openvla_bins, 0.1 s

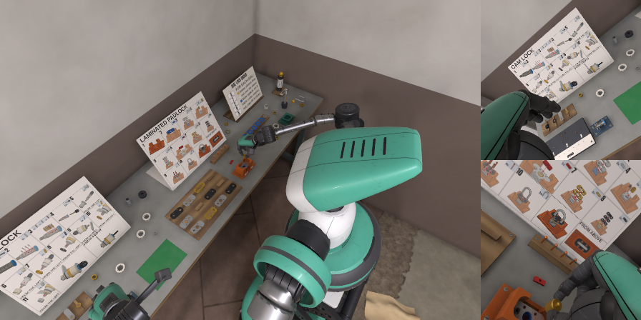R 20 -25 1342, -2 61 79, -82 -46 34, 3, tips 15 34 125, 15 60 126, 7 44 67, -10 41 60, -22 40 54. L -273 355 675, 0 64 77, 82 44 -37, 96, tips 15 12 123, 21 -106 124, 4 -106 125, -13 -107 122, -28 -104 102. Base. Camera 1127, 0 -64 -77

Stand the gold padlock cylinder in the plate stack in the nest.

128 133 133 128 128 128 0 128 128 128 128 128 128 128 128 128 128 128 128 128 128 128 128 128 128 128 128 128 255 128 128 128 128 128 128 128 128 128 128 128 128 128 128 128 128 128 128
